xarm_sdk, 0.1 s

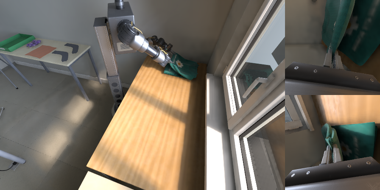R 512 3 143, 72 -41 -56, -49 28 -83, 8. L 603 161 143, 72 -41 -56, -49 28 -83, 7. Base. Camera 36 -1121 963, 9 66 -75, 99 -17 -3
right.set_servo_cartesian([512.5, 2.9, 143.0, -124.1, 0.1, -119.5])
right.set_gripper_position(59)
left.set_servo_cartesian([602.9, 161.5, 143.4, -124.2, -0.1, -119.6])
left.set_gripper_position(52)
base.move(0.0, 0.0, 0.0)

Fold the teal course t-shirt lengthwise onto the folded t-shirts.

right.set_servo_cartesian([498.9, 10.4, 126.0, -125.3, 0.1, -119.5])
right.set_gripper_position(63)
left.set_servo_cartesian([589.4, 169.1, 125.4, -125.3, -0.1, -120.1])
left.set_gripper_position(39)
